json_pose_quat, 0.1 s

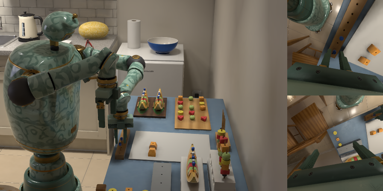R 454 -344 1129, 0 0 -100, 0 100 0, 110. L 400 -40 873, 0 0 -100, 93 37 0, 26. Base. Camera 901 -1559 1721, -23 90 -37, 97 25 1
{"right": {"position": [0.454, -0.344, 1.129], "rotation": [0.001, -0.001, 1.000, 0.000], "gripper": 0.110}, "left": {"position": [0.400, -0.040, 0.873], "rotation": [0.000, -0.559, -0.829, 0.002], "gripper": 0.026}, "base": [0.000, 0.000, 0.000]}

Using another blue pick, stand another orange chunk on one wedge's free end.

{"right": {"position": [0.454, -0.344, 1.130]}, "left": {"position": [0.400, -0.040, 0.864]}}
